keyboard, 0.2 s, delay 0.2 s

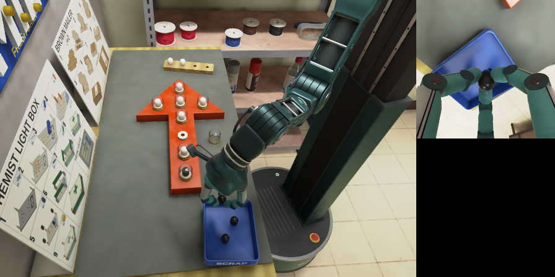R 70 633 358, 0 100 1, 90 0 44, 15, tips 0 -15 152, 14 8 151, -14 8 152. Base. Camera 751, 4 76 65, 100 -6 0

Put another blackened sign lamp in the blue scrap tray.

> d2 f30 s5 x14
